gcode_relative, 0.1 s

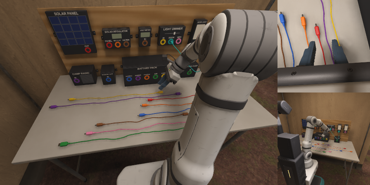R 496 -57 111, 9 49 -87, 99 -16 1, 33. Base. Head -8 44. Camera 5 139 550, 71 -10 -70, -14 -99 0

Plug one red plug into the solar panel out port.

G91 G1 X-2.8 Y5.0 Z-5.9 A0.1 B0.1 C1.4 S32.8
